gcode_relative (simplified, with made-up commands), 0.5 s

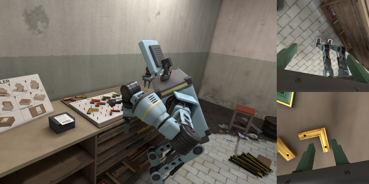R 195 -597 936, 0 0 -100, 87 -49 0, 37. L 371 382 1043, 1 -26 -97, 0 -97 26, 110. Base. Camera 367 1129 1486, -5 -94 -34, -99 1 11

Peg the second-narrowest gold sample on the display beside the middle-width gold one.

T1 G91 G1 X-1.6 Y-3.6 Z-4.5
